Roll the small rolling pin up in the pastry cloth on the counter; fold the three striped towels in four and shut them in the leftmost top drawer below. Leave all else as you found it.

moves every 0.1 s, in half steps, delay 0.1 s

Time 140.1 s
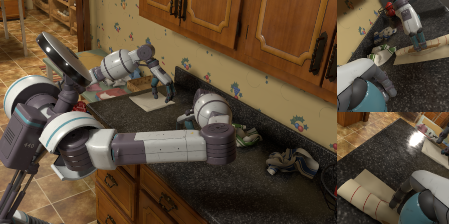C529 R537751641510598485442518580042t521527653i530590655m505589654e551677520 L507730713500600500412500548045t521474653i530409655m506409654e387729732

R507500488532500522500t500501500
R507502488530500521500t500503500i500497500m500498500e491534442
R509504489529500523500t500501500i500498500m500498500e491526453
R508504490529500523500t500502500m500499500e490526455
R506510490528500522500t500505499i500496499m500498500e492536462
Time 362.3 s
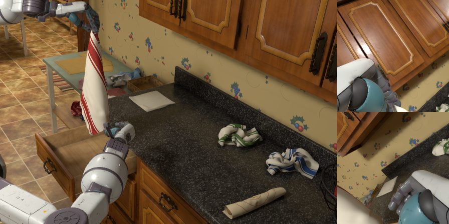C529 R453721611443531576580500560036t521530653i530586654m506586654e443703441 L430625654562577517426564481000t517449653i530440654m509436656e273631683

L500500500500524500500
L500502500499526502500
L500502500499526502500
L498500499500526500500
L500500500498528499500
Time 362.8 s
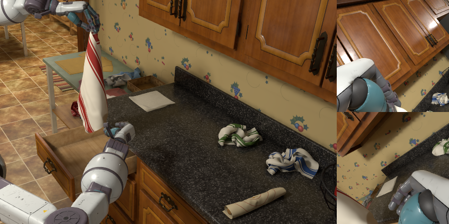C529 R453721611443531576580500560036t521530653i530586654m506586654e443703441 L430625653564577502423564499000t517449653i530440654m509436656e274639690

L500498500498530499500i498521490
L502502501499530502500
L501502498499530502500
L501502498497530500500
L501500498498530499500
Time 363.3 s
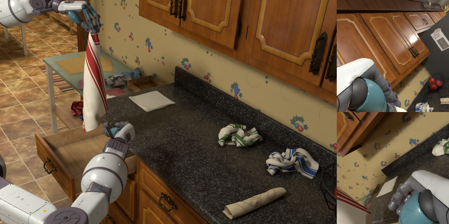C529 R453721611443531576580500560036t521530653i530586654m506586654e443702441 L430625652562577486425564518000t516449653i530440654m509436656e279649698

L500500500500530500500
L500500500500530500500
L501500498497530500500
L503502500497530500500
L502502497499530502500
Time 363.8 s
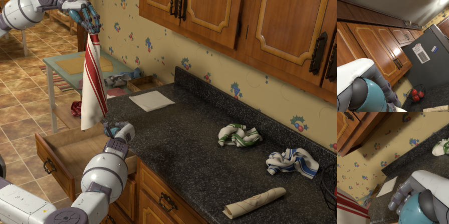C529 R453721611443531576580500560036t521530653i530586654m506586654e443702441 L429624651557576470433565536000t516449653i530441654m509436656e289660704

L502502497499530502500
L502500497499528502500
L504502498500528500500
L502500497500526500500
L502502497499526502500
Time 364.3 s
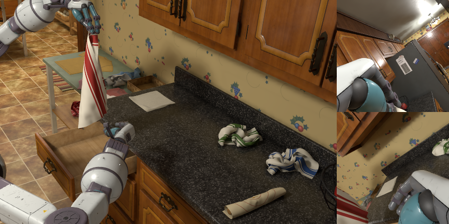C529 R453721611443531576580500560036t521530653i530586654m506586654e443702441 L429625650548576457444565552000t516449653i530441654m509435656e301667706

L502500497500526503500
L502500497502524501500
L502500497500522500500
L502502497499522502500e546512492
L503502500499520502500
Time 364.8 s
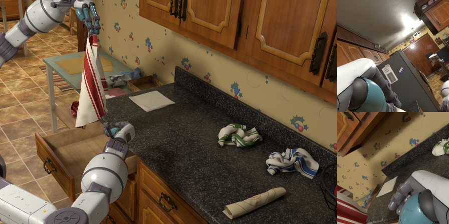C529 R453721611443531576580500560036t521530653i530586654m506586654e443702442 L429625649539576449455564562000t515449653i530442654m509435656e312670705

L503502500500520500500
L501500498500518500500
L502500497502516501500
hold
hold
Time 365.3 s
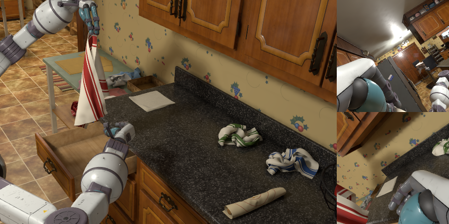C529 R453721611443531576580500560036t521530653i530586654m506586654e443703441 L429625649530577443466564569000t515449653i530442653m509435656e321671702

L498500499499500502500
hold
hold
hold
hold
